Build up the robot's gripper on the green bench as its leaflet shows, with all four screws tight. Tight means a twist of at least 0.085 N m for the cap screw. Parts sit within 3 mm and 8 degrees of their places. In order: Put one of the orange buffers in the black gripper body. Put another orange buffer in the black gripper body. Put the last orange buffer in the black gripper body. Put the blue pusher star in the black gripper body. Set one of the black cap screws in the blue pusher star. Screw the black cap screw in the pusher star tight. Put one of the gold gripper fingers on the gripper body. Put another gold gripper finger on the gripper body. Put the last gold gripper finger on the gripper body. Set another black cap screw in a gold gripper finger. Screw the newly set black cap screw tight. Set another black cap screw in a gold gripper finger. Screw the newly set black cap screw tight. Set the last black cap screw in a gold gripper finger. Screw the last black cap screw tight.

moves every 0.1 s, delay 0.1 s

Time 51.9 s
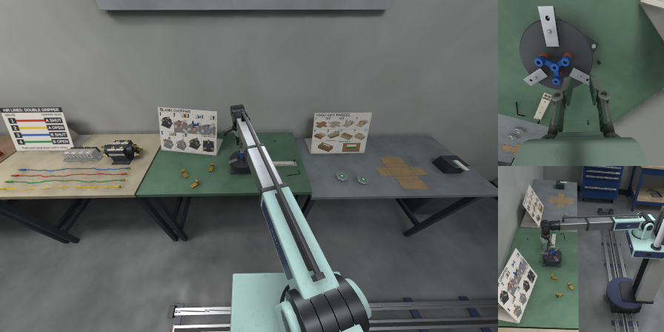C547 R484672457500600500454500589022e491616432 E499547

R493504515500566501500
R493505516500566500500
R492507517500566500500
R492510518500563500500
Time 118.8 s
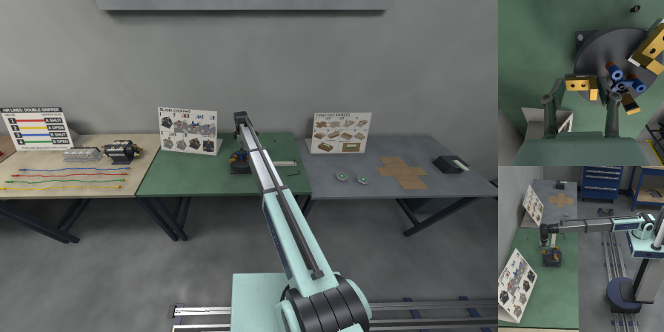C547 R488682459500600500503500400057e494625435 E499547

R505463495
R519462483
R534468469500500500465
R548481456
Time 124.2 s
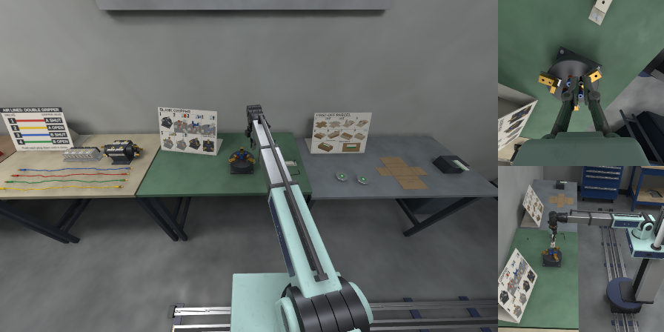C547 R504665445500600500555500416008e510610419 E499547

R468496534500438500500
R467501533500440500500
R470512531500447500500
R474522526500458500500
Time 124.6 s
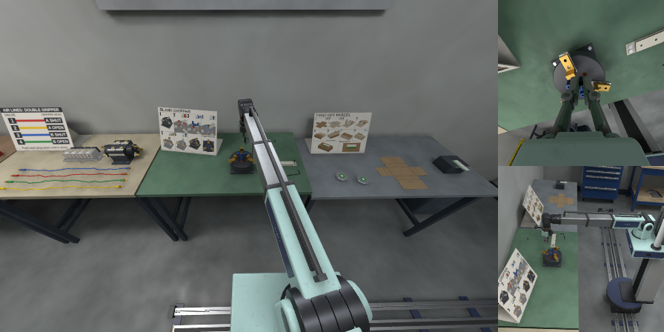C547 R492664458500600500598500482008e498609434 E499547

R483527517500474500500
R492524509
R498516502
hold
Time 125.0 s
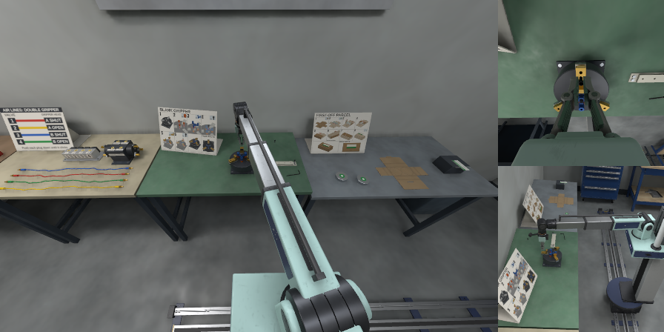C547 R487671462500600500600500503008e493615438 E499547

hold
hold
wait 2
R500502501
R500504501
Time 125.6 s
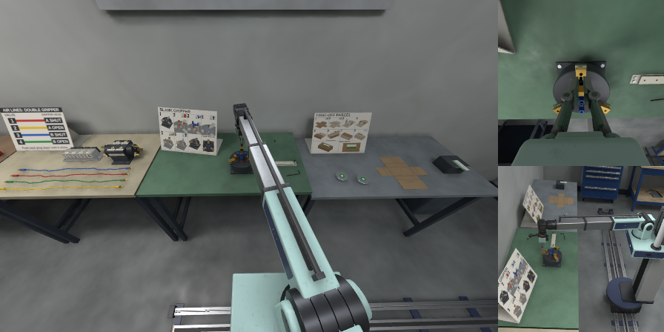C547 R487673463500600500600500504008e494617439 E499547

R500507501
R500507501
R500506500
R500505500
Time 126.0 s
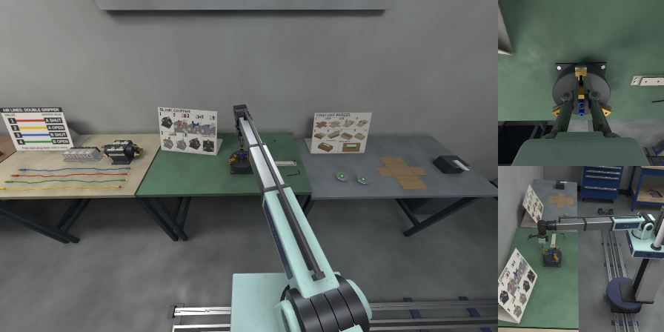C547 R487675463500600500600500504008e494619439 E499547

R500505500
R500506500
R500506500
R500506500
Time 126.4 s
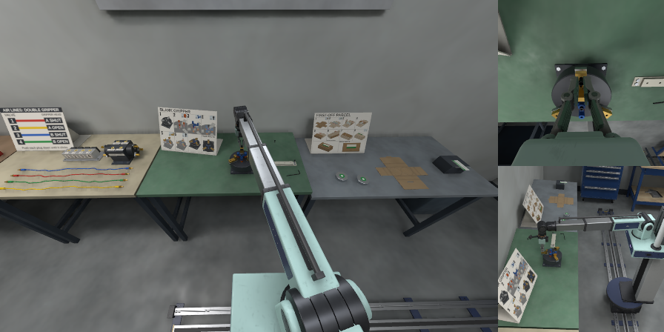C547 R487677463500600500600500504008e494620439 E499547

R500506500
R500506500
hold
hold
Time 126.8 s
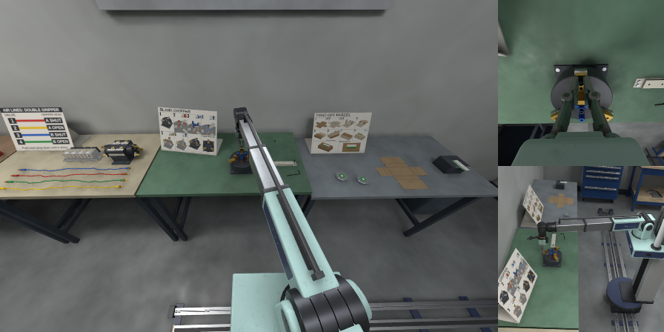C547 R487679463500600500600500504008e494622439 E499547

R500502501500523500500
R500502501500546500500
R500502501501565500500
R500502501501569500500
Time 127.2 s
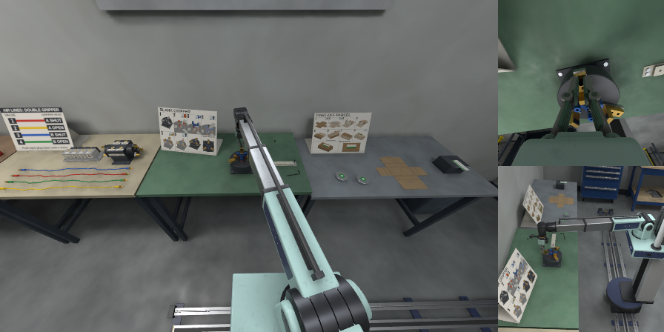C547 R487679463500600500596500473008e494622439 E499547

R500502501500571500500
R500502501500571500500
R499501501500571500500
R499501501500571500500
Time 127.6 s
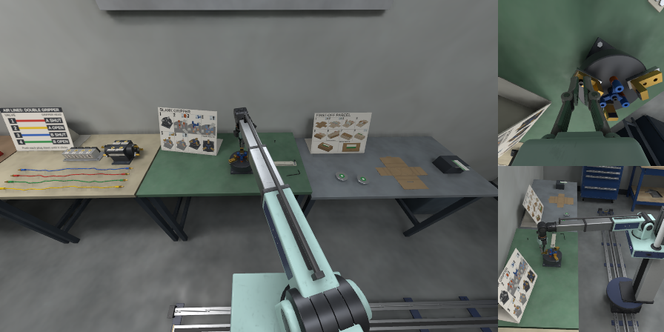C547 R487679463500600500545500411008e494622439 E499547

R499501501500571500500
R499501502500571500500
R499501502501571500500
R499501502501571500500
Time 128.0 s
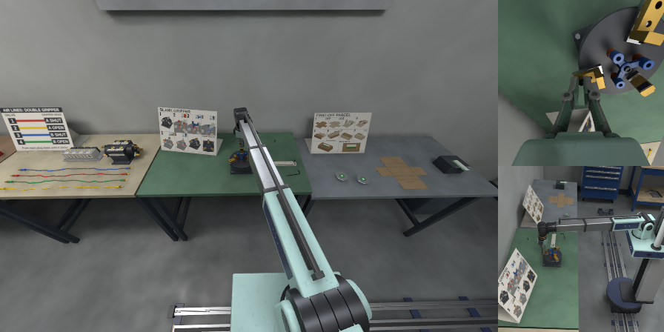C547 R487679463500600500463500407008e494622439 E499547

R499501502501571500500
R499501502500571501500
R499501502500571501500
R500501502500571500500
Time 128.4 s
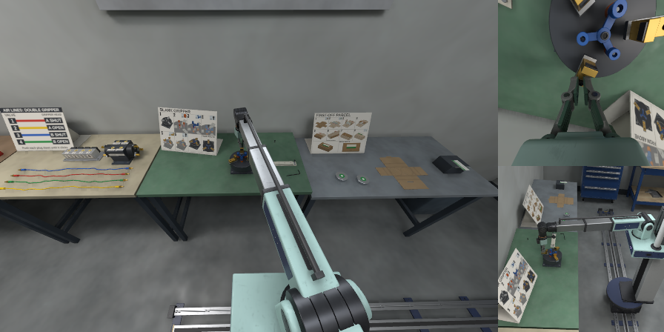C547 R487679463500600500406500466008e494622439 E499547

R500501502501571500500
R500501502501571500500
R500501502501571500500
R500501502500571500500
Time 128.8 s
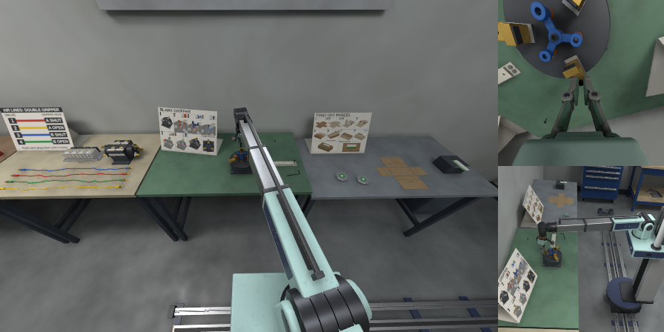C547 R487679463500600500412500547008e494622439 E499547

R500501502500571500500
R500501502500571500500
R501501502501571500500
R501501502501571500500
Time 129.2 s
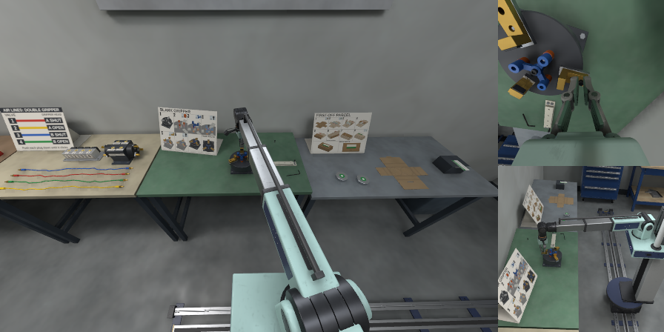C547 R487679463500600500476500597008e494622439 E499547

R501501502501571500500
R501501502500571500500
R501501501500571500500
R501501501500567500500
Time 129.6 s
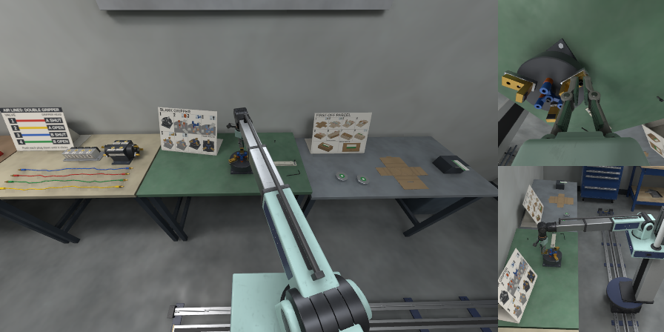C547 R487679463500600500565500576008e494622439 E499547

R501501501500548500500
hold
hold
hold
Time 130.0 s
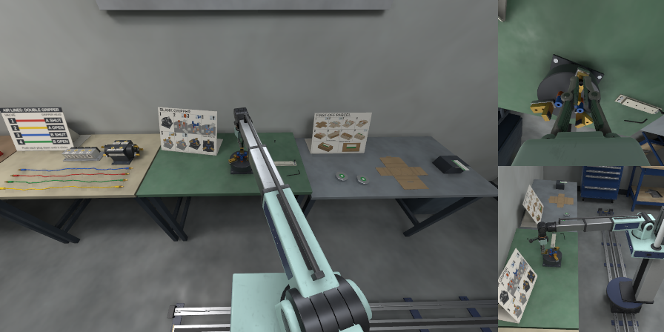C547 R487679463500600500590500543008e494622439 E499547

hold
R500501501500500500505
hold
hold
hold
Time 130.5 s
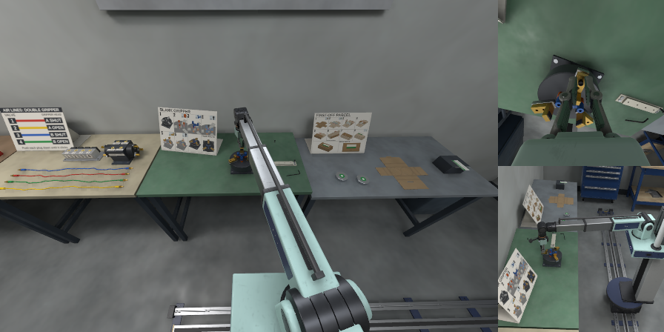C547 R487679463500600500591500542013e494622439 E499547

R500499500501487500500
R500499499501464500500
R500499500500442500500
R500500500500431499500
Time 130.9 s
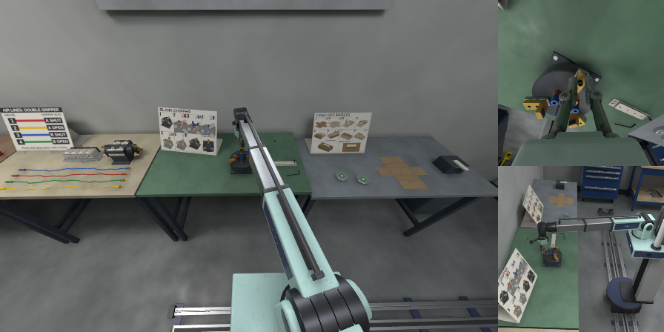C547 R487679463500600500578500563013e494622439 E499547

R500500500500428500500
R500500500500427500500
R500500500500427500500
R500500500500427500500
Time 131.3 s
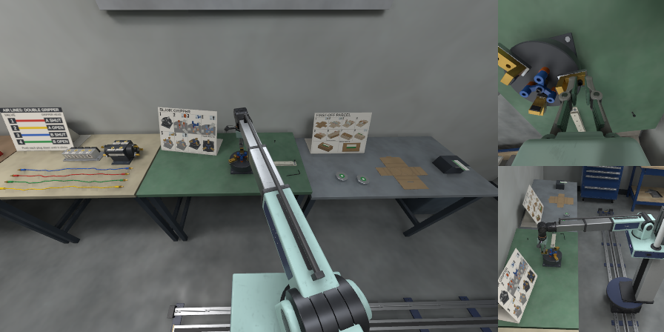C547 R487679463500600500493500600013e494622439 E499547

R500500500500427500500
R501500500500427500500
R500500500500427500500
R500500499500427500500
